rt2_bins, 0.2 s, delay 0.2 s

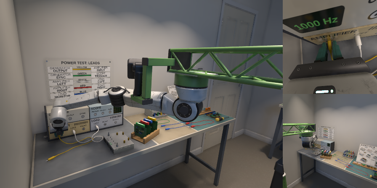R 909 486 52, 64 0 -77, 0 -100 0, 21. Base. Camera -114 538 548, 82 -53 -24, -53 -84 4

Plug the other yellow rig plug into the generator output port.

0 125 128 132 128 128 128 158 128 128 128
